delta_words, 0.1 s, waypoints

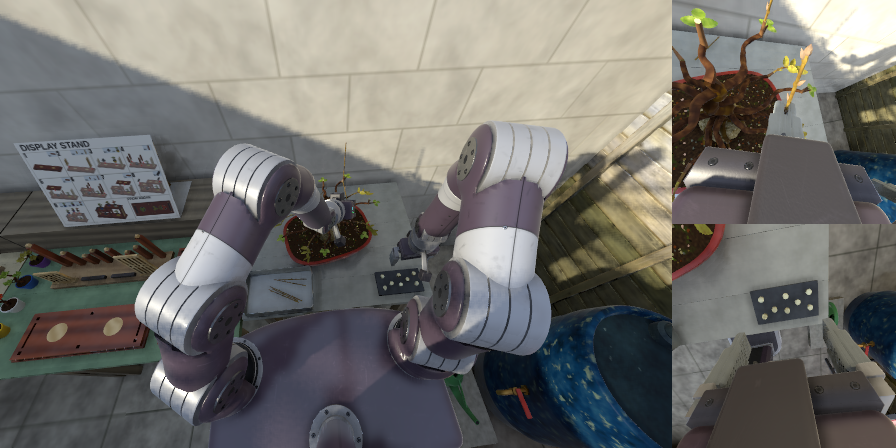R 224 684 328, 3 99 13, 99 -5 13, 94. L 39 620 489, 35 64 69, 93 -27 -23, 2. Base. Camera 893, 0 83 55, 100 0 0

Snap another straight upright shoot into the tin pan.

R right 1 away 1 tipnear 1 L left 41 down 6 near 35 tipnear 7 ccw 7 tipright 1 close 2 B500500501
